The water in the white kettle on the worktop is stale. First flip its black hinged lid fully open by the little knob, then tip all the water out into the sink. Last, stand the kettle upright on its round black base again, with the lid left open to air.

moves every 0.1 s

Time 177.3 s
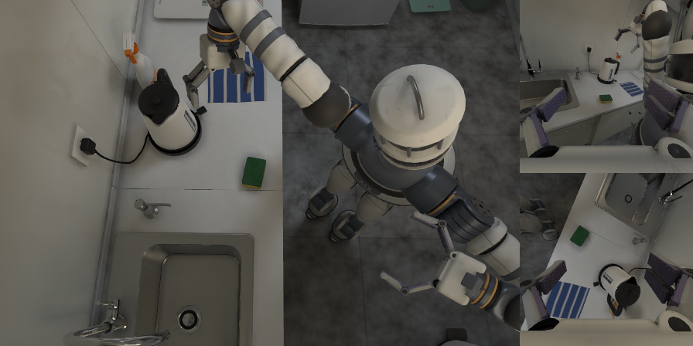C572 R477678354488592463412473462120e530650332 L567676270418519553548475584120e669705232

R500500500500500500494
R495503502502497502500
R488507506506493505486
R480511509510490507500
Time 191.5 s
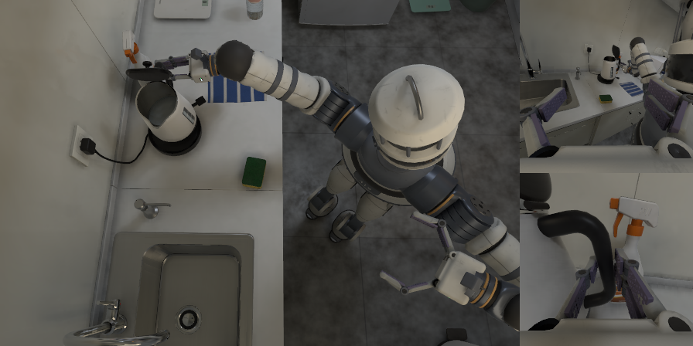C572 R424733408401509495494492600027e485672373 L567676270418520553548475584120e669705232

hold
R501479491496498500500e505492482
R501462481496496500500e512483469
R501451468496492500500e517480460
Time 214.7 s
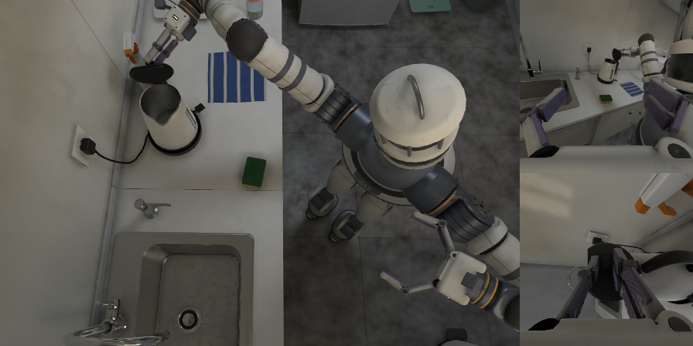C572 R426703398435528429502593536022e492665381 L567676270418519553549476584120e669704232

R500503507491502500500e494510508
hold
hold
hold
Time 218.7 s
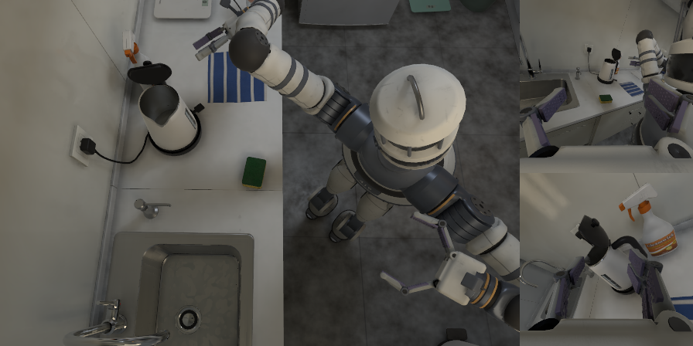C572 R458708407414530458485564576072e493661372 L567676270418519553548475584120e669705232

hold
hold
hold
hold
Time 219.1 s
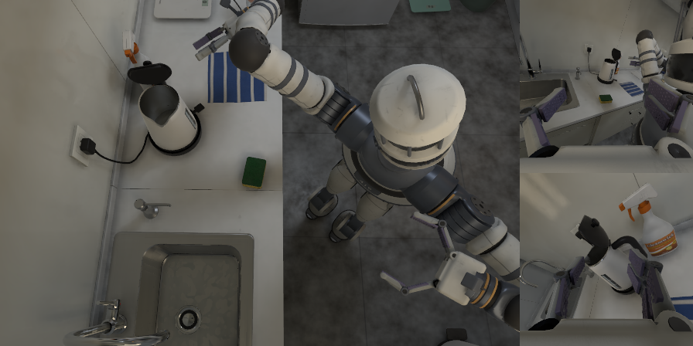C572 R458708407414530458485564576072e493661372 L567676270418519553548475584120e669705232

done
